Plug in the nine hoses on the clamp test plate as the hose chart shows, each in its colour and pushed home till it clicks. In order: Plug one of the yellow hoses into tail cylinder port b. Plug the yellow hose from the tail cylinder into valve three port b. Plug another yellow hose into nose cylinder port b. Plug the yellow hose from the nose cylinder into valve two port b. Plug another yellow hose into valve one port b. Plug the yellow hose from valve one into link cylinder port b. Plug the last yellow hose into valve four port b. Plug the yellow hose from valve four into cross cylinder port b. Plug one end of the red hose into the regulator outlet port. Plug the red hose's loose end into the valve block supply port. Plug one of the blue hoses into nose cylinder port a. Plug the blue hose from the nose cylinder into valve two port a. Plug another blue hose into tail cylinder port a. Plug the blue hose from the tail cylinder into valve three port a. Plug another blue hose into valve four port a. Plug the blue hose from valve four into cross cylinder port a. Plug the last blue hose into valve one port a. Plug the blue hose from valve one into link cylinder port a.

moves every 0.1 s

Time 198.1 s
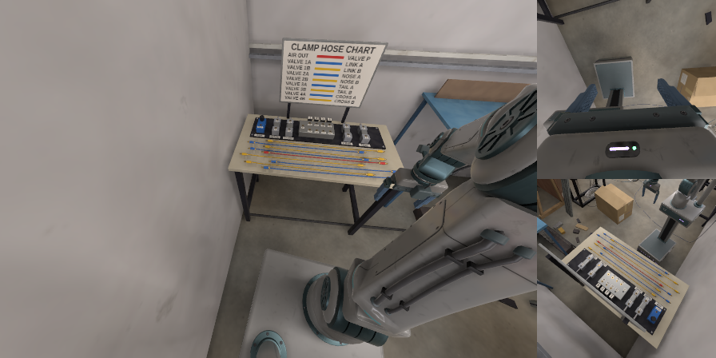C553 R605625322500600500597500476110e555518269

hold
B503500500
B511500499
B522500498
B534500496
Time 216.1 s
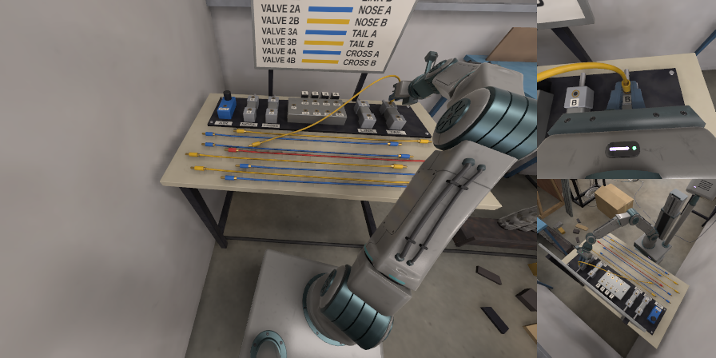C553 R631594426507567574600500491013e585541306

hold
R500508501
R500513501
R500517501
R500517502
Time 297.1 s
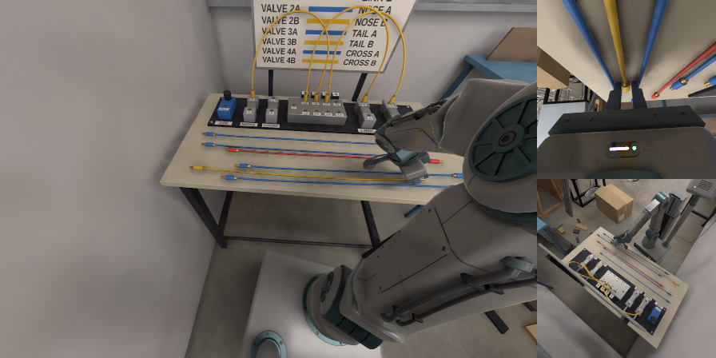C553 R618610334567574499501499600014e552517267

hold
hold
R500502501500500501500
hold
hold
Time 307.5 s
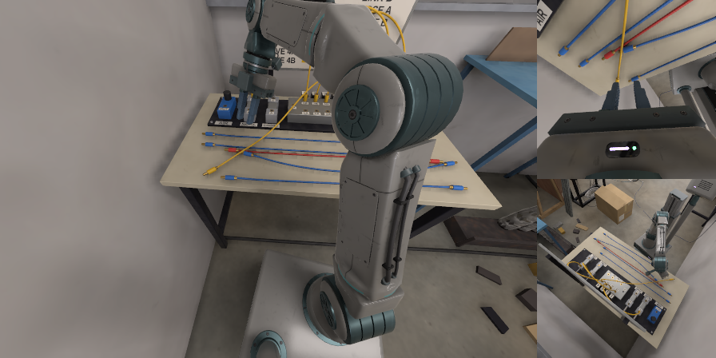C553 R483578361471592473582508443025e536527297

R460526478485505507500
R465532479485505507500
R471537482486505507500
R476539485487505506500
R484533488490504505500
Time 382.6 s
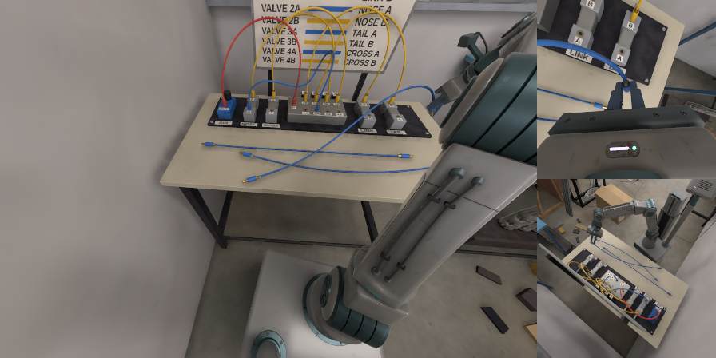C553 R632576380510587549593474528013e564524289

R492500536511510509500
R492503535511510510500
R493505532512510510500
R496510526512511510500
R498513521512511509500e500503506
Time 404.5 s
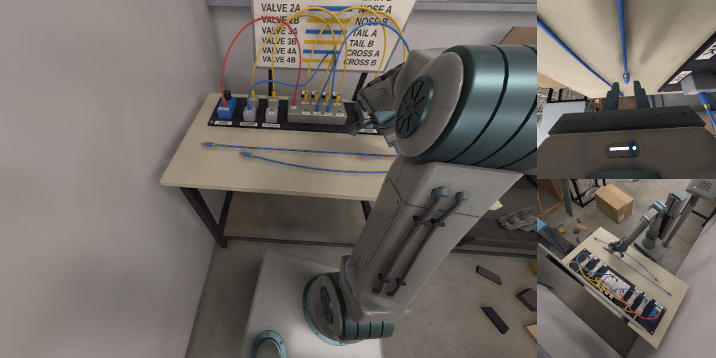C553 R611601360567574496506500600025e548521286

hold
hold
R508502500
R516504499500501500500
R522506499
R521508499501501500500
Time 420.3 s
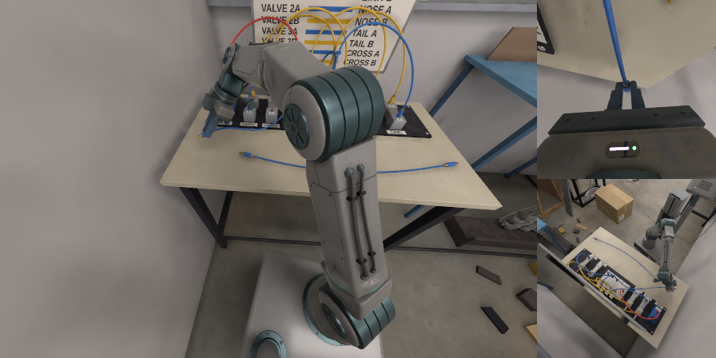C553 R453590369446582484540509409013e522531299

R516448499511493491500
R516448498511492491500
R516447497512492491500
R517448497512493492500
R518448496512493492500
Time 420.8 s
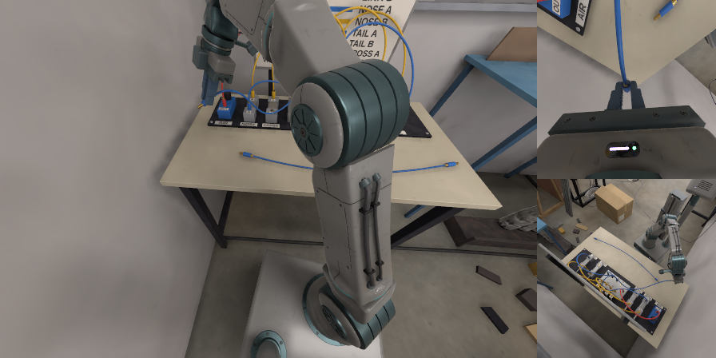C553 R462561367461592496555520419013e523528293

R522450496512492491500
R526454498512492491500
R531458501513492491500
R536466507514492490500
R538474513514492489500
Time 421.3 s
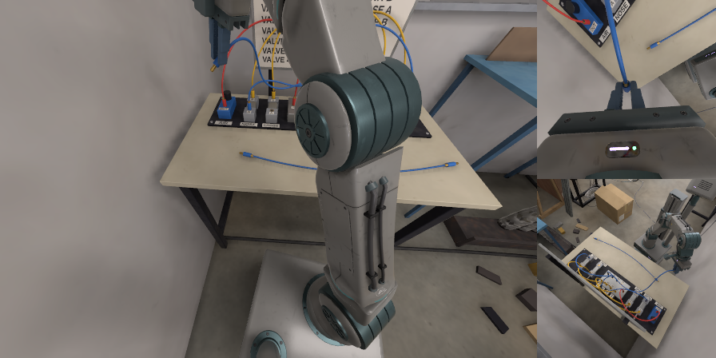C553 R477538367477596515570527434013e524527292

R540483522513491489500
R541492530512491489500
R540501537512492490500
R538507541513492490500
R531515543513492489500
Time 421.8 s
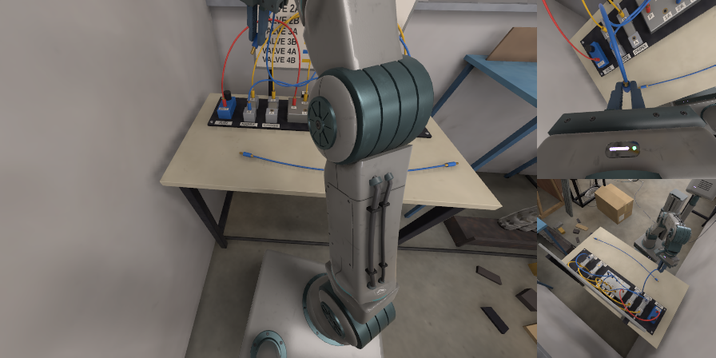C553 R498534384492594534585525453013e528527294

R523524543513491489500
R514534539513491489500
R510541534513492490500
R504547528512492490500
R500551523512492491500
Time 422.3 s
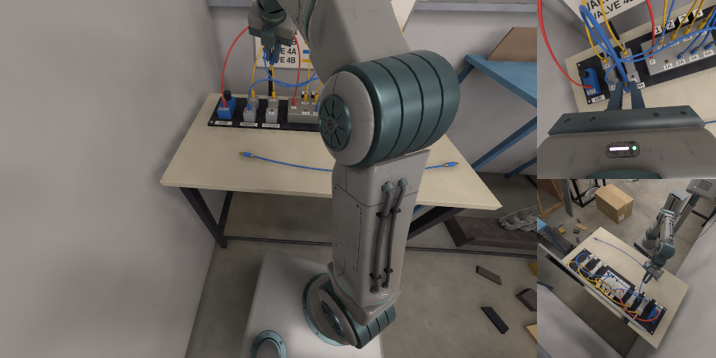C553 R507553404503584554595515472013e530525291

R499552519511493492500e496497490
R500552517511493492500
R500552515511493492500
R500550511510493493500
R499539506508494494500
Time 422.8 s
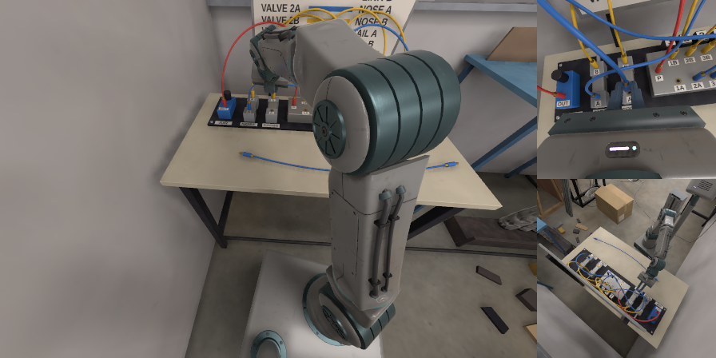C553 R507580413507571570599503487013e527525289

R499526502506496496500
R499513500
R499507500501500499500
R500503500
hold
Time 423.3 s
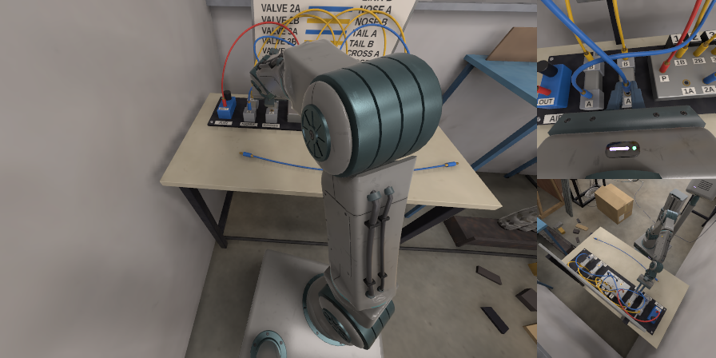C553 R507588413508567574600499490013e525525289

hold
hold
hold
hold
R500500500
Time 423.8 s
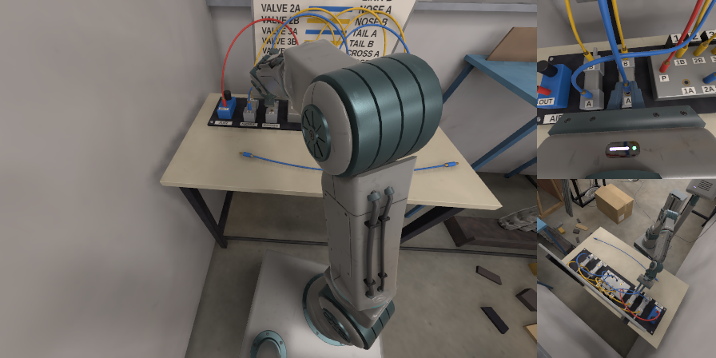C553 R507588413508567574600499490013e525525288

hold
hold
R500505500
R501509501
R501510501
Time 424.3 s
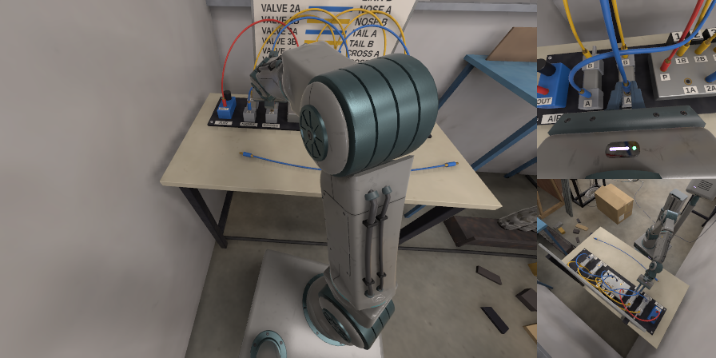C553 R507590413508567574600499490013e524526289

R500508500
R500507500
R500506500
R500505500
hold
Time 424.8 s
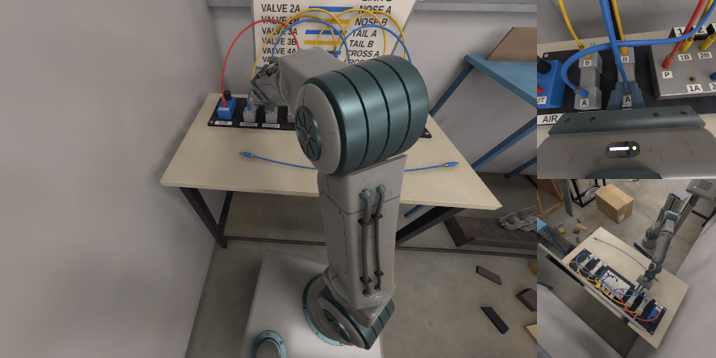C553 R507593414507567574600500490013e523526290

hold
hold
R500508501
R500513500
R500516501
R500517501
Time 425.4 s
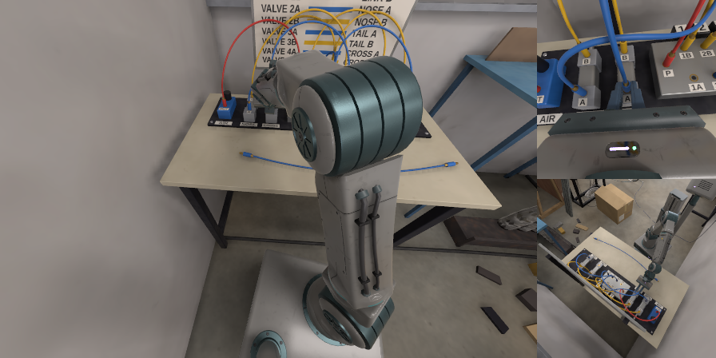C553 R507595414507566575600500490013e522526290

R500519501
R500517501498500500500
R500517501
hold
hold
R500511501
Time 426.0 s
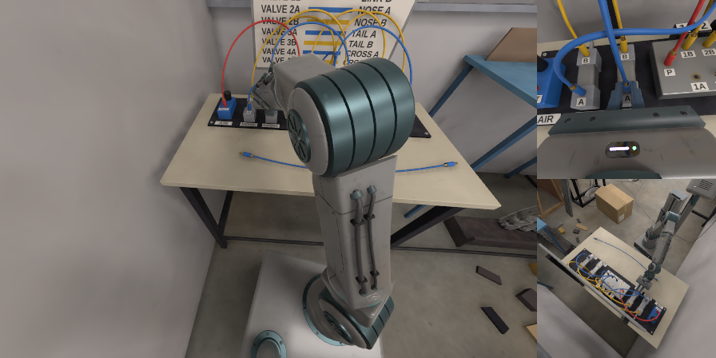C553 R507596414507564576600500491013e521527291

R500506501
R500502500
R500498500
hold
hold
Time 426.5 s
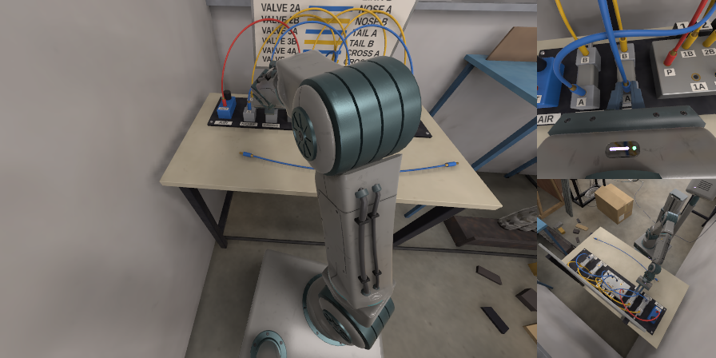C553 R507596413507567574600500490013e523526290

hold
R500498499500500500515
hold
R500499499
hold
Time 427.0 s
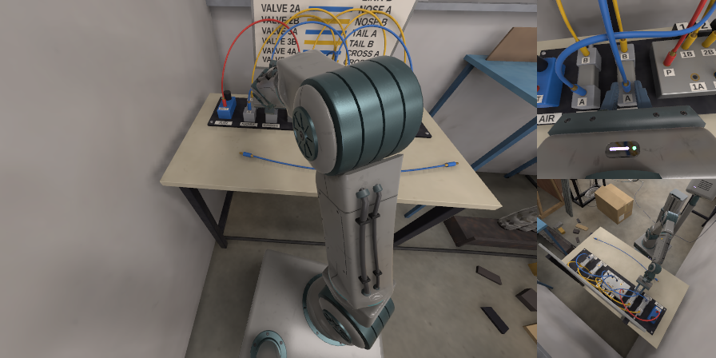C553 R507596413507567574600500490028e523526290

R500497496
R500488488
R499483482499501501500
R498483481498503504500
R498484483496506507500
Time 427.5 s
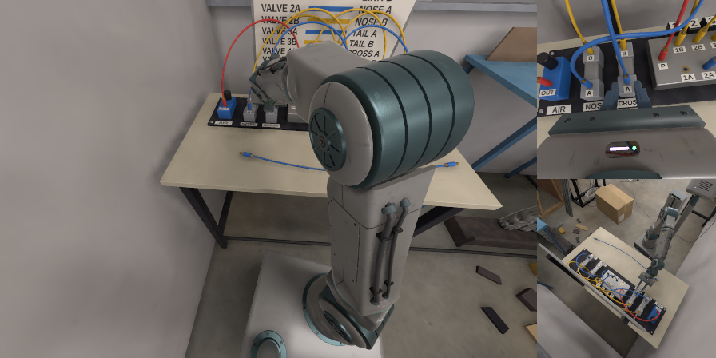C553 R506589406507569572599504487028e526523284

R499484483493509510500
R499484484492511512500
R499486485491512512500
R498487486491512512500
R497490487492511512500
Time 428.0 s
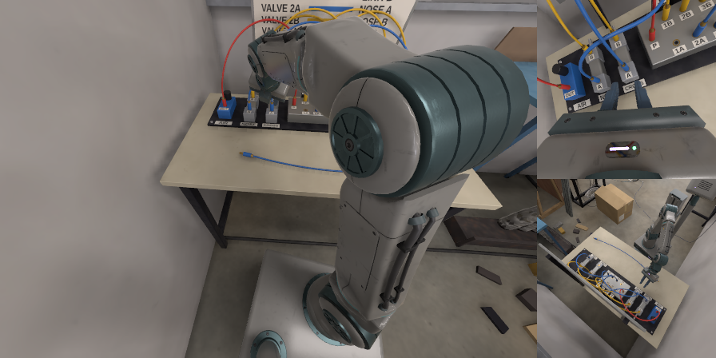C553 R505581398504580560591521465028e530521280

R498491486492511512500
R498493485492511512500
R497494484492511512500
R496496482491512512500
R495498480491512513500
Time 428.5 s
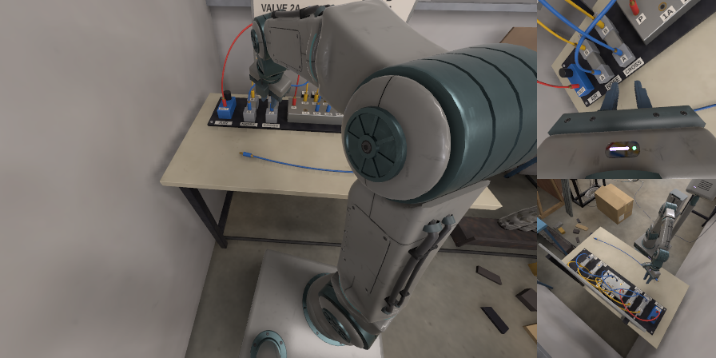C553 R503578389497588547575533443028e532520279

R494499479492511513500
R495500478492511512497
R494503477492511512497
R493504476491511512500
R493504476491511512500
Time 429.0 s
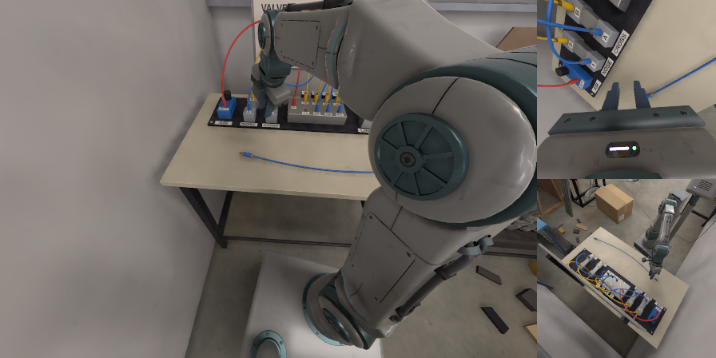C553 R500579377484592536552538424025e536519273

R494505478492512512500
R495506479492512512500
R494507481492511513500
R494509482491511513500
R496509484491511512500
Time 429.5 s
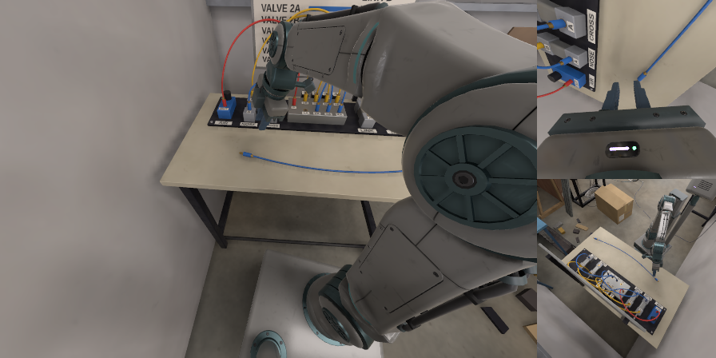C553 R497583366469591527525535410025e541517268

R496510486492511512500
R496511488492511512500
R496512489492511512500
R497513491492512512500
R498515492492512512500
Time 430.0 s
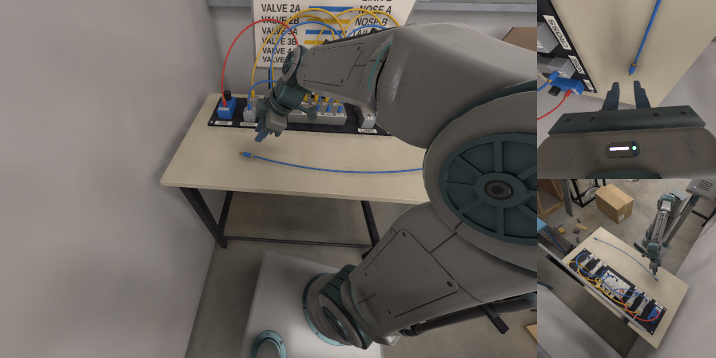C553 R495589360454586522497523403025e543517265

R498516494492511513500
R498517495492511513500
R499518497492511512500
R500518499492511511500
R500516500493509510500
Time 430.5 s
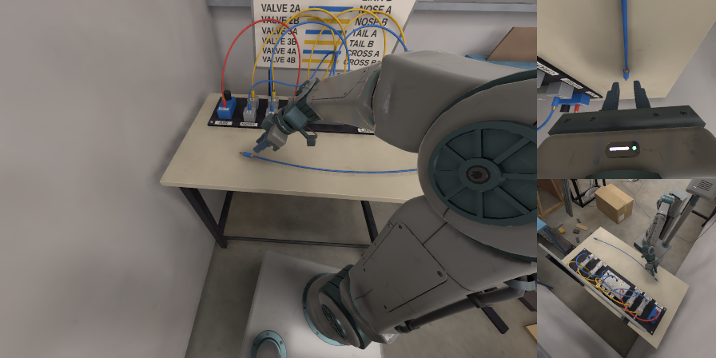C553 R494599358440577521474505404025e543517267

R500511500495506507500
R500507500498504504500
R499504499499502502500
hold
R500500500
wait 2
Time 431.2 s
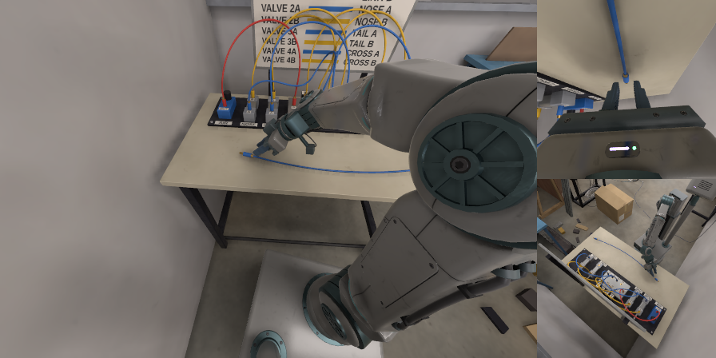C553 R494602358437575521469501405025e542517269

hold
hold
R493501503
R486503505500501501500
R480506507
R481509507
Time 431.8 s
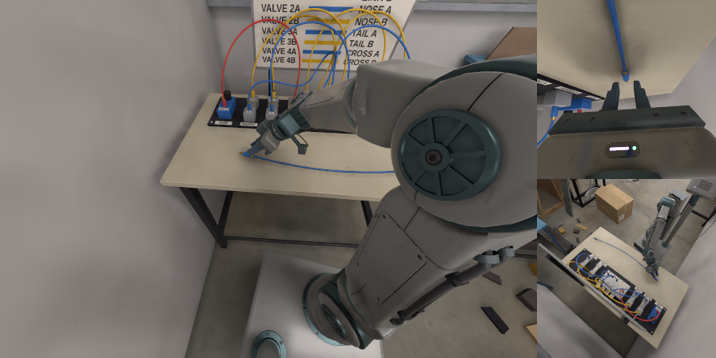C553 R489603360436574522468500405025e540518272

R486513506
R493515502500500500495
R498515501
R500514500
R501508500
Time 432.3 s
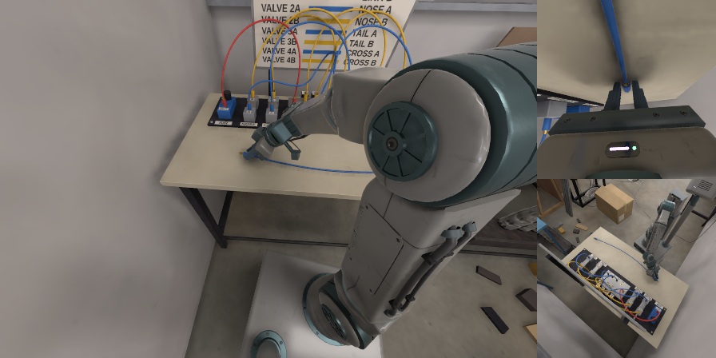C553 R485611362436574522468500405020e537520277

hold
hold
R501503500500500499497
hold
R501503501499501499482
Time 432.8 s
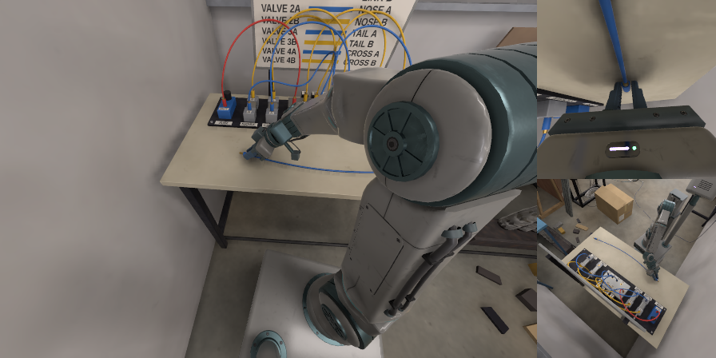C553 R485611362436574522468500405014e537519277

hold
hold
hold
R502493501501499499500
R502483502502498497500
R503474502504494493500
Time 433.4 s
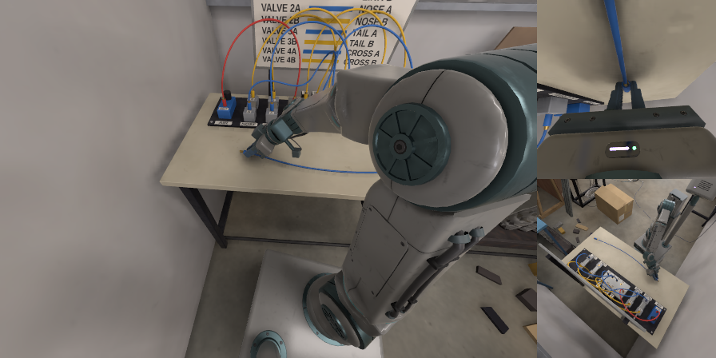C553 R485607362438575522469502405013e537519275

R504472502506491490500
R504470503507489489500
R504470503508489488500
R505471504508489488500
R506472505508489488500
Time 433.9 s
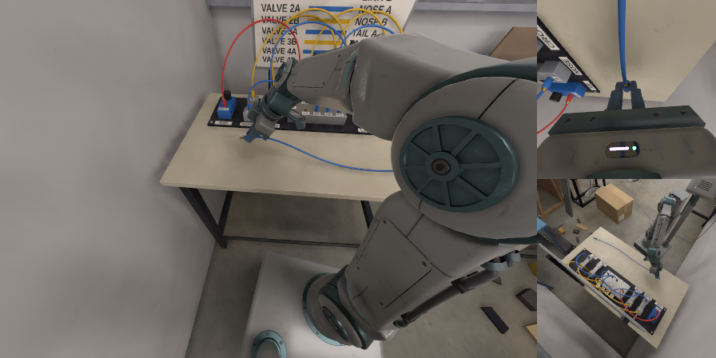C553 R487591364450584522490519402013e540518270

R508476507508489488500
R509478508508489488500
R512481509507489488500
R514484511507489488500
R516487513508489488500
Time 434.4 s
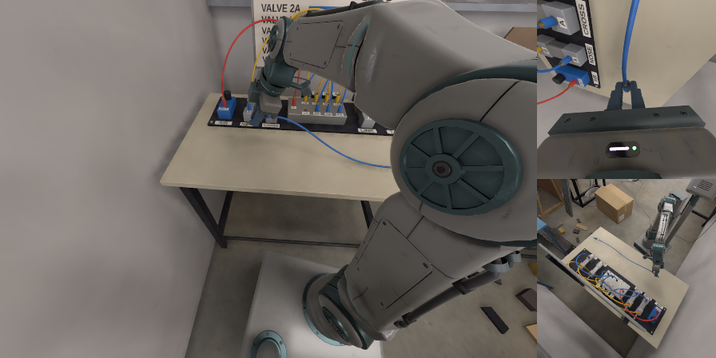C553 R492581368464590524513531406013e539518270

R518489515508489488500
R520492517508489488500
R522496518508489488500
R524498519508489488500
R524499520508489488500
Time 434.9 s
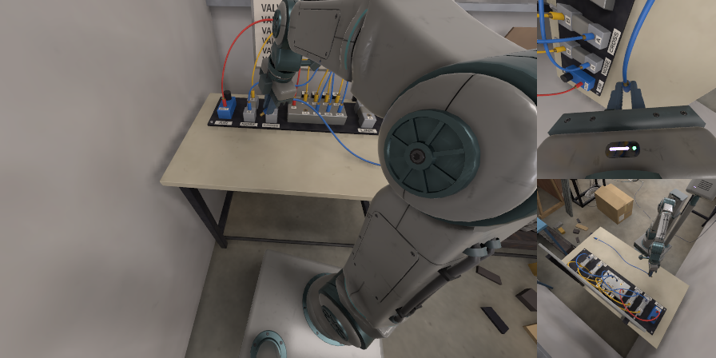C553 R504576378480592533543538418013e538519274

R525500520508489488500e495502506
R525499520508489488500
R524500520508489488500
R525500521508489488500
R525500520508489488500
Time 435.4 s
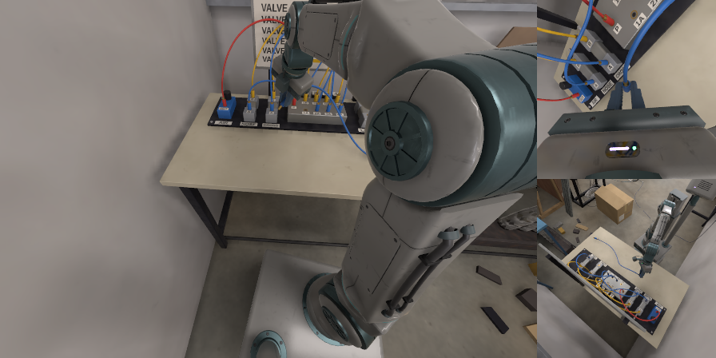C553 R518576388492590543567536435013e536519277

R525499520508489488500
R524500520508489488500
R524500521508489488500
R526500522508489488500
R527501523508489489500
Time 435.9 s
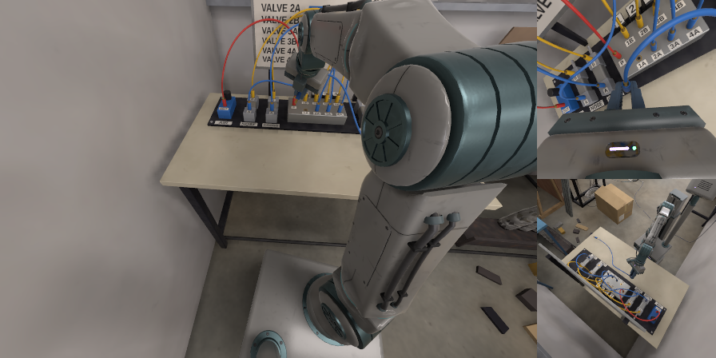C553 R531576400502584555586527456013e537520280

R524503522508489489500
R519506521509489488500
R512510518509489488500
R508514516508489488500
R504519513507490488500
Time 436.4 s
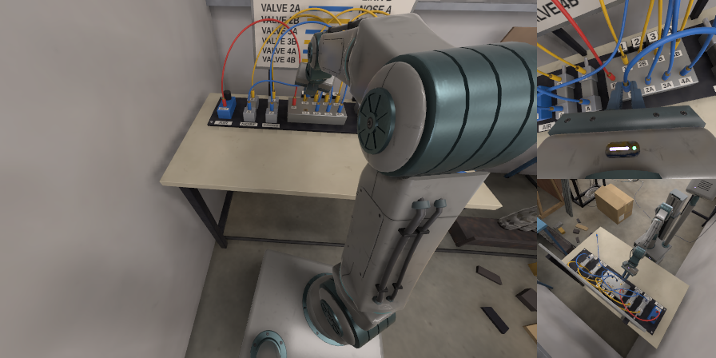C553 R540580410506574567597511479013e537521284

R502521511507491490500
R500516506506493493500
R501509502503495495500
R500504500
R500503500501499499500
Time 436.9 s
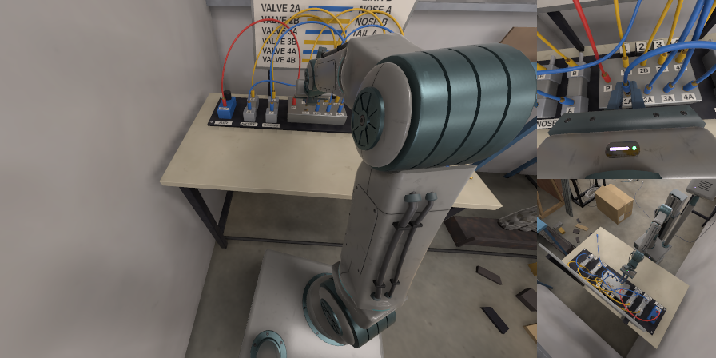C553 R541588413507567574600500491013e537522286

hold
hold
hold
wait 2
R501505501
R501509502
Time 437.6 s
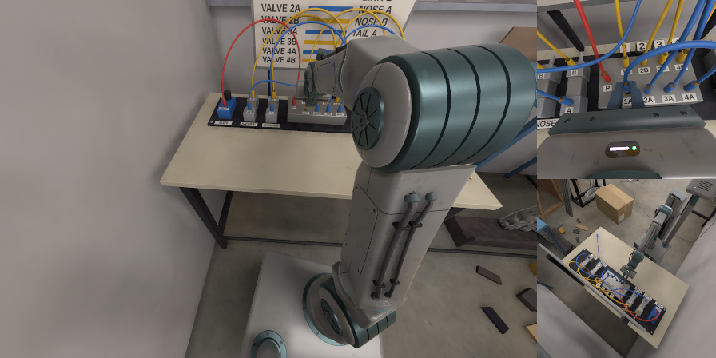C553 R541589413507567574600500491013e537522287

R500510502
R500508500
R500507499
R501507500
hold
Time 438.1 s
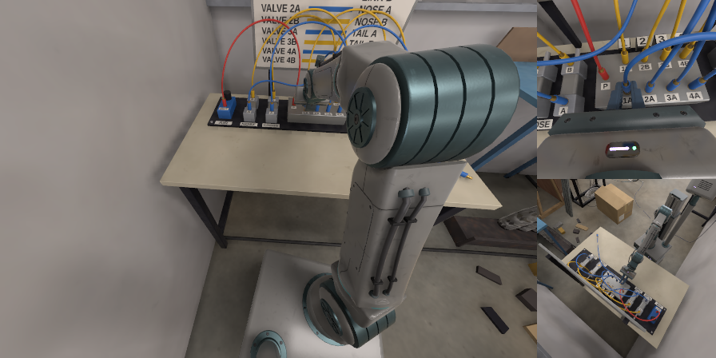C553 R541592414507566574600500491014e536523288

hold
R501502501
hold
R501503501
R501507501
R501512501
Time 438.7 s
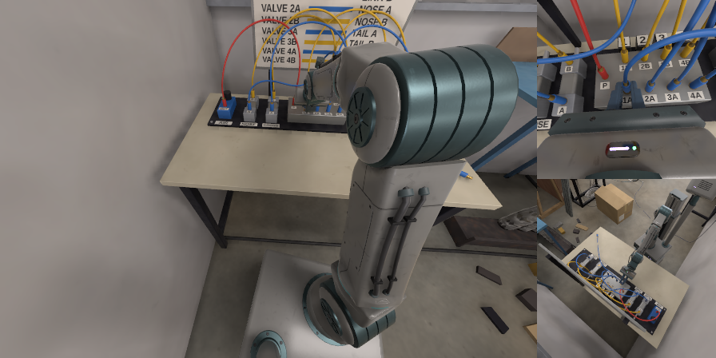C553 R541593414507566575600500491013e536523288

R501516501
R501517501
R501519501
R501517501
R501517501
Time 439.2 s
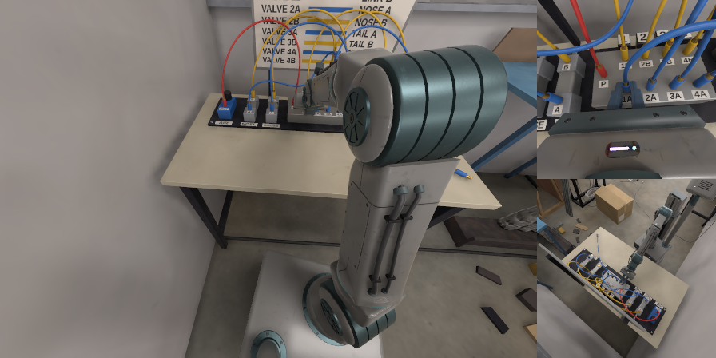C553 R541596414506564576600500491013e536523290

hold
hold
R501511501
R501506501
R501501501
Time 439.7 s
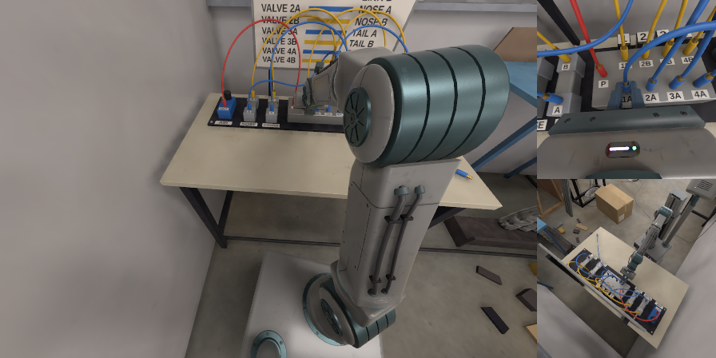C553 R541596414507565575600500491013e536523289

R501498500
R501497500
R500497500
hold
hold
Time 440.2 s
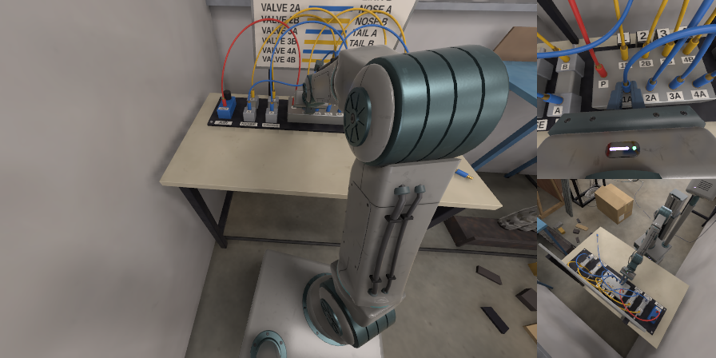C553 R541596414507567574600500491013e536523289

R501498500500500500515
hold
hold
hold
R499497495
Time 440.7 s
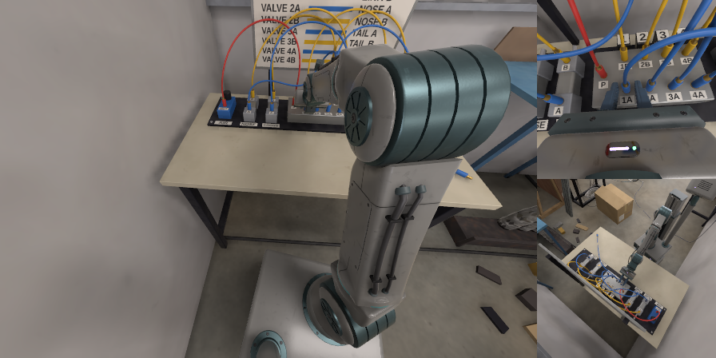C553 R541595414507567574600500491028e536523289

R499490488
R499481481499499499500
R501475478496498498500
R504468475492497497500
R506462474489495496500
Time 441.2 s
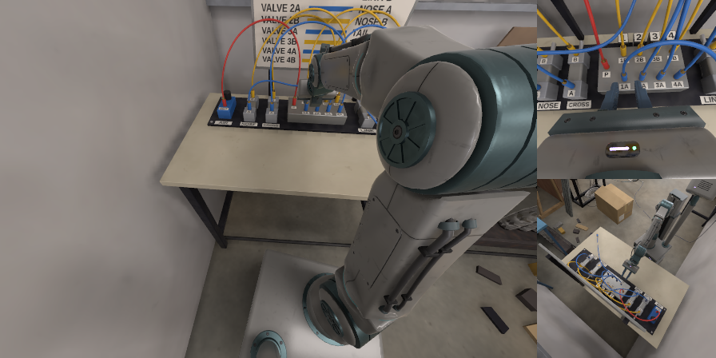C553 R542582402507572569600496495028e540519278

R509459472486494495500
R512460472485493495500
R518466472484493495500
R526475473484493494500
R534486476484493494500
